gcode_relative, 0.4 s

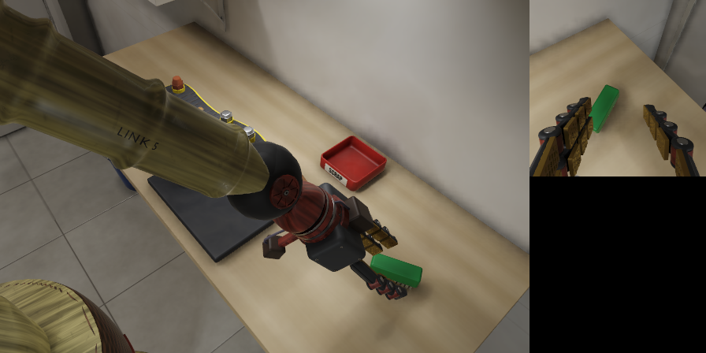R 571 -258 98, 56 -33 -76, -50 -87 1, 65. Camera 255 -394 632, 39 54 -75, 81 -59 -1

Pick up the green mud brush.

G91 G1 X12.7 Y-0.2 Z-2.1 A1.8 B2.0 C-4.0 S48.5
